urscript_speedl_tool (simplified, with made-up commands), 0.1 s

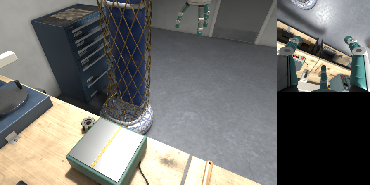R 232 281 740, 1 100 -4, 88 -3 -47, 127, tips 0 -73 149, 61 35 150, -61 35 150. Camera 1528, -2 66 75, 100 3 0

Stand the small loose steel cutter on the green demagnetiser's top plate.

speedl(in_tool([-0.183, -0.076, 0.100, -0.08, -0.20, 0.04]), a=5)
rq_move(53)
set_thumb([0.000, 0.119, 0.036])
set_index([-0.151, -0.088, 0.038])
set_middle([0.151, -0.088, 0.038])
